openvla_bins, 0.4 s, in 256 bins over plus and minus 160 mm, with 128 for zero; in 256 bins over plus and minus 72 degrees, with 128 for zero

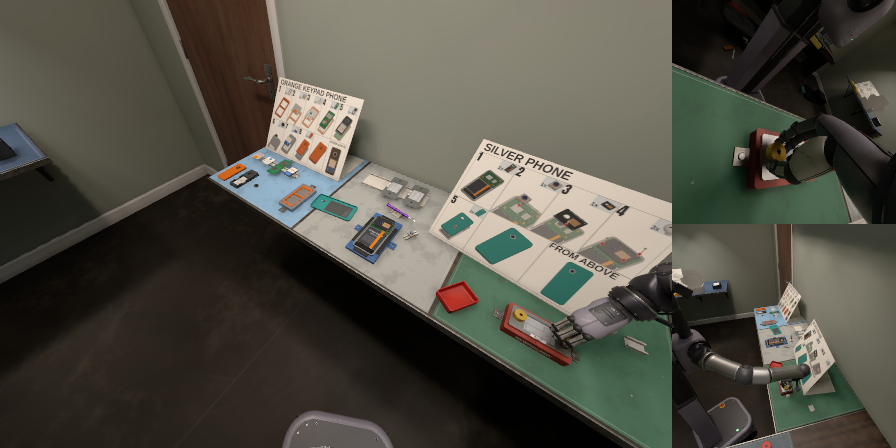R 497 246 512, 1 68 73, -96 20 -17, 17, tips 11 25 104, 18 56 105, 3 53 105, -11 50 102. Base. Camera 586, 0 -68 -73

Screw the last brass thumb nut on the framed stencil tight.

128 129 128 128 183 187 4 129 132 126 128 126 127 128 127 128 128 128 128 128 128 128
